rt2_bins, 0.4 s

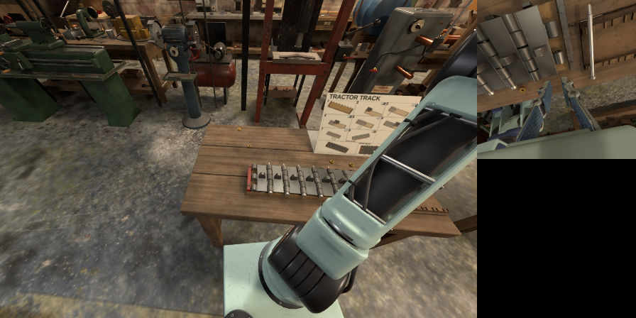R 241 -420 91, -20 4 -98, -17 -99 -1, 24. Base. Camera -4 129 641, 64 -5 -77, -8 -100 0

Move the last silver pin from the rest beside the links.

0 136 64 122 128 128 128 211 128 128 128
